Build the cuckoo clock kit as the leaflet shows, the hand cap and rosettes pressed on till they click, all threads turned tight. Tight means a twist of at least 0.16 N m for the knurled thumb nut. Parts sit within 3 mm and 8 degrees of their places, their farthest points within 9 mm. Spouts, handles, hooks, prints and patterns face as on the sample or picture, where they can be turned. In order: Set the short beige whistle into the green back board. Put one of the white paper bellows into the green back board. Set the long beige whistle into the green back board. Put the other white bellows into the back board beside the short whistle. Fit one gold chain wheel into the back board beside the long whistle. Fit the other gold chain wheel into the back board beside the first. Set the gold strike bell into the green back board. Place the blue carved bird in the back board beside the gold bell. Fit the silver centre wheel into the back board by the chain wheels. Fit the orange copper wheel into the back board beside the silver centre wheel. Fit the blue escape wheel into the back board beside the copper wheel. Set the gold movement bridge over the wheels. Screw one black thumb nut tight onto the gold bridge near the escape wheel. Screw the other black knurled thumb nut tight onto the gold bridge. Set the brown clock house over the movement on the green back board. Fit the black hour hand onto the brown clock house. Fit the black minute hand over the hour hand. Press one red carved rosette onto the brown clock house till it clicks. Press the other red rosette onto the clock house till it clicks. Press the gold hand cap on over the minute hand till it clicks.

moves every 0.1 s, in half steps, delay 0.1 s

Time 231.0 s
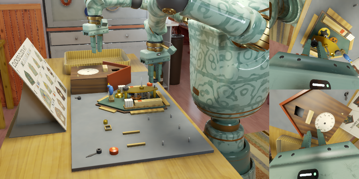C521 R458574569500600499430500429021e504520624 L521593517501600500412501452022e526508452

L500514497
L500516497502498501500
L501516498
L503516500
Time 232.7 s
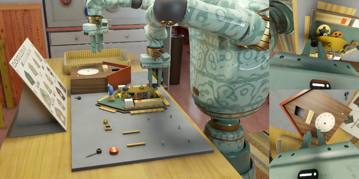C521 R458574569500600499430500429021e504520624 L521598517501600500400501507022e523518449

L498508499500606500500
L498508499499604502500
L498508499499604502500
L498508499499606502500
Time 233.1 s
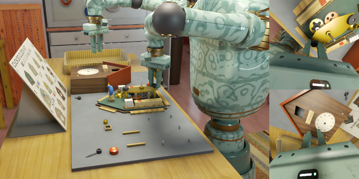C521 R458573569500600499430500429021e504520624 L522598517500600500433500574022e522525446

L498508499500606500500
L497508500500606500500
L497508500502604501500
L497508500502606501500
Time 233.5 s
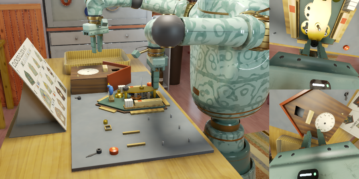C521 R458573569500600499430500428021e504520624 L522598516501600500504500600022e522533445

L497508500500604503500
L497508500500604503500e503546497
L497508500500604500500
L497508500500606500500
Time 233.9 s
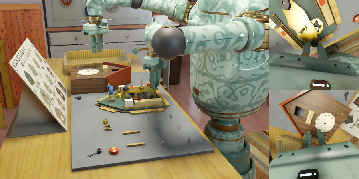C521 R458573569500600499430500429021e504520624 L522598516500600501565499576022e523539444

L499508502499606502500
L499508502500606503500
L499508502502600501500
L499508502500562500500
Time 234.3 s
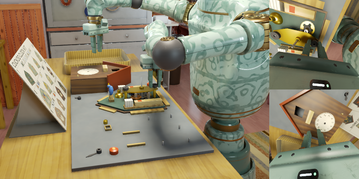C521 R458573569500600499430500428021e504520624 L521598516500600501600500500022e524549444

L499508502500524500500
hold
hold
L500508500500500500511
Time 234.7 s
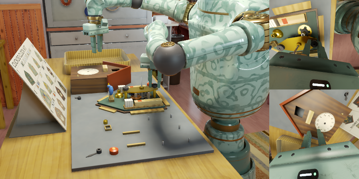C521 R458573569500600499430500429021e504520624 L521598516501600501598500481022e524550444

hold
hold
L502498501
L502494501500492500500
